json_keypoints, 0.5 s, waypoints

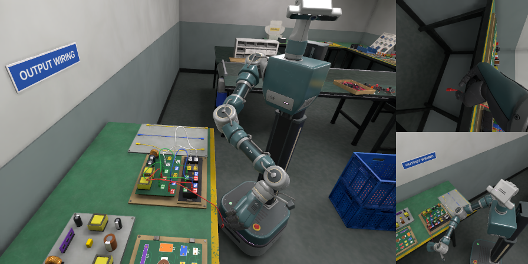R 544 194 769, 21 -57 -79, 88 46 -9, 2, tips 15 35 124, 16 60 125, 6 44 74, -10 40 66, -21 39 59. Base. Camera 942 457 1425, -55 -64 -54, -78 62 5
{"arm": {"points": [518.3, 262.6, 864.7, 534.1, 189.2, 770.4, 553.8, 199.5, 768.4], "thumb": [15.3, 34.6, 123.6], "index": [15.8, 60.1, 124.6], "middle": [6.4, 43.6, 73.7], "ring": [-9.7, 40.3, 65.9], "little": [-21.3, 39.0, 58.9]}, "base": [0.0, 0.0, 0.000]}

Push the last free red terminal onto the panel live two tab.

{"arm": {"points": [523.1, 259.7, 823.0, 537.5, 177.7, 735.6, 560.6, 187.8, 733.5], "thumb": [15.0, 32.3, 124.0], "index": [15.5, 62.2, 125.0], "middle": [5.6, 43.2, 74.0], "ring": [-9.8, 40.4, 66.9], "little": [-21.2, 39.1, 60.2]}, "base": [0.0, 0.1, 0.000]}
